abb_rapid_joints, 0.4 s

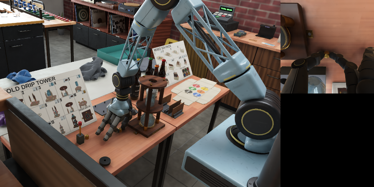R joints -14 44 -9 115 17 22 -99, 639 65 24, 0 0 -100, 0 100 0, 14, tips 0 -21 176, 30 119 162, 0 16 178, -30 119 162. Torso joints 505. Base. Camera -95 791 772, 58 -67 -46, -72 -69 10
MoveAbsJ [-14.0,44.3,-9.2,114.9,17.3,22.3,-98.8], vmax, fine, tool0;
g_MoveTo 13.8;
Set_thumb [0.0,-21.3,175.6];
Set_index [30.3,119.4,161.6];
Set_middle [0.0,15.8,178.2];
Set_ring [-30.3,119.2,161.8];
Set_torso [505.0];
Set_base [0.0,0.0,0.0];

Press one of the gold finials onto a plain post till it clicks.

MoveAbsJ [-14.2,43.1,-9.6,115.2,16.9,23.3,-98.5], vmax, fine, tool0;
g_MoveTo 0.0;
Set_thumb [0.0,-2.6,167.9];
Set_index [30.3,109.7,169.2];
Set_middle [0.0,-12.7,163.7];
Set_ring [-30.3,109.5,168.7];
Set_base [-0.2,0.0,0.0];
